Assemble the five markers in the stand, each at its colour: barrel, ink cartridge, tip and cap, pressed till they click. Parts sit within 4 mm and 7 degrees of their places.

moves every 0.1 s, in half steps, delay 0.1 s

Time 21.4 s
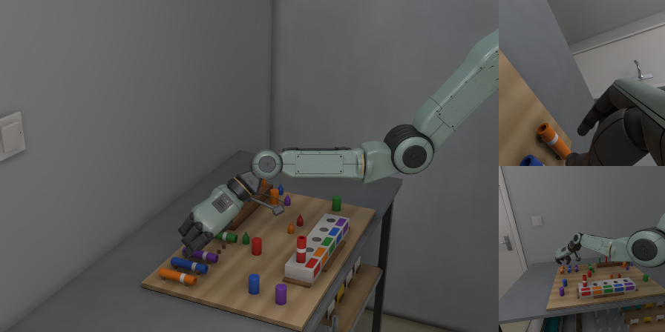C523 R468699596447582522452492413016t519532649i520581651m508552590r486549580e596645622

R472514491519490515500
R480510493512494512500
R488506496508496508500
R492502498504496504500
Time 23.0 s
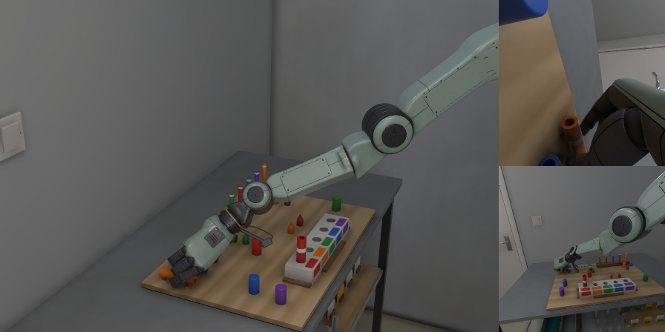C523 R461715594436572528459500409016t519532649i520581651m508552590r486549580e581630618

hold
hold
Rt500503500i501494499
Rt500505500i501493500
hold
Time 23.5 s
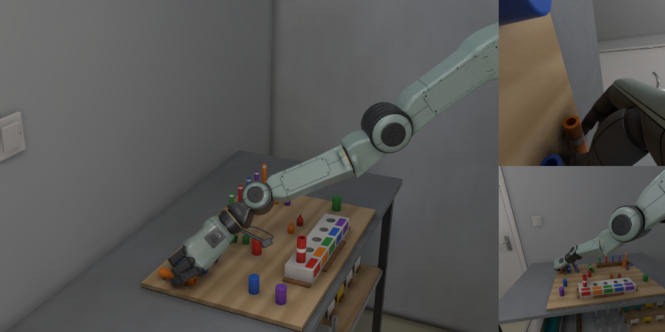C523 R461715595436572528459500409013t519533649i520579650m508552590r486549580e581629618

Rt500504500i499500500
Rt500504500i500501499
hold
Rt500501499i501495499
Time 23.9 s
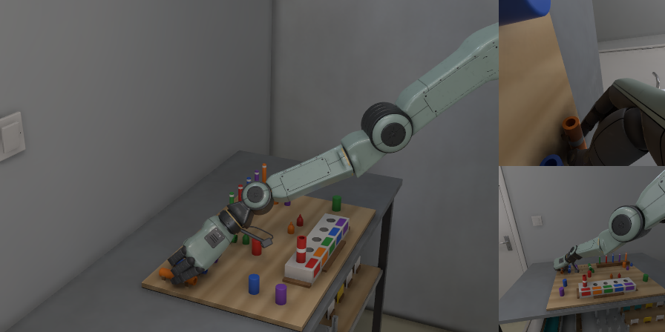C523 R461715594436572528459500409008t520538649i521578650m508552590r486549580e581629618

Rt500504498i501490498m500500498r500500498
Rt501509497i502485497m500499496r500500496
Rt501511497i502486496
Rm500500496r500500497
